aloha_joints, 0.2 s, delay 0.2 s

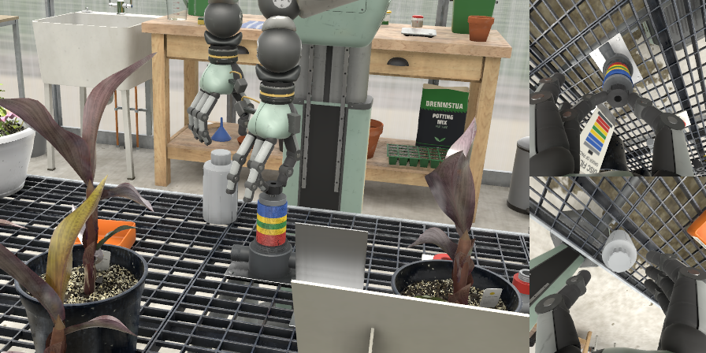R joints 111 35 -122 137 -65 -1 -129, 351 -160 949, -1 1 -100, 72 -70 -1, 78, tips 0 -48 145, 23 47 146, 0 47 147, -23 46 147. L joints 97 5 -110 79 -72 10 130, 552 -6 928, 0 0 -100, -82 57 0, 25, tips 0 22 144, 23 -77 145, 0 -20 146, -23 -77 145. Torso joints 775. Base. Camera 1621 218 1337, -92 -20 -34, -23 97 4
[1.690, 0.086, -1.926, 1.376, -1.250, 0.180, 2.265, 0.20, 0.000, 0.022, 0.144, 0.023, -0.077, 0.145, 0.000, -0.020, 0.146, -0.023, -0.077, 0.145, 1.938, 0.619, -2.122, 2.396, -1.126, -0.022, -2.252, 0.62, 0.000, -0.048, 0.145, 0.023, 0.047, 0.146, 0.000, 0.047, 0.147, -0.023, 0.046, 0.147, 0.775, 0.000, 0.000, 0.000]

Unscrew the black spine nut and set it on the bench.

[1.646, 0.099, -1.849, 1.355, -1.319, 0.130, 2.912, 0.08, 0.000, 0.009, 0.140, 0.023, -0.077, 0.145, 0.000, 0.002, 0.138, -0.023, -0.077, 0.145, 1.941, 0.621, -2.120, 2.398, -1.127, -0.020, -2.251, 0.62, 0.000, -0.049, 0.145, 0.023, 0.047, 0.146, 0.000, 0.048, 0.147, -0.023, 0.047, 0.147, 0.774, 0.000, 0.000, 0.000]
